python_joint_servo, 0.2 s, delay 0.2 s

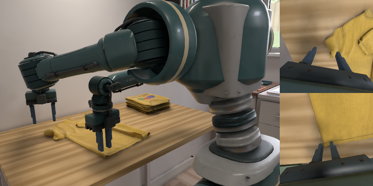R joints 69 -23 -96 71 -109 86 88, 298 209 839, 0 0 -100, 13 -99 -1, 23. L joints 75 33 -76 53 76 -86 1, 602 306 879, 1 0 -100, -31 -95 0, 63. Torso joints 403. Base. Camera -305 561 1186, 74 -63 -23, -65 -76 -2
right.servo_j([1.196, -0.395, -1.673, 1.242, -1.907, 1.499, 1.539])
right.gripper.move(0.023)
left.servo_j([1.302, 0.581, -1.331, 0.929, 1.334, -1.502, 0.010])
left.gripper.move(0.063)
torso.move(0.403)
base.move(0.000, 0.000, 0.000)

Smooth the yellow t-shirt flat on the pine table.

left.servo_j([1.281, 0.558, -1.311, 0.922, 1.307, -1.501, 0.297])
